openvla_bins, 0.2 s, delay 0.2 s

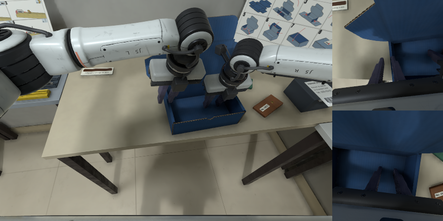R 172 -27 614, -4 38 93, 99 -14 10, 37. L -3 -39 526, -20 39 90, 96 -10 25, 23. Base. Head 0 54. Camera 1297, 0 -59 -81

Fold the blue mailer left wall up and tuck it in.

128 128 128 128 128 128 75 128 130 131 127 128 128 47 128 128 128 128 128
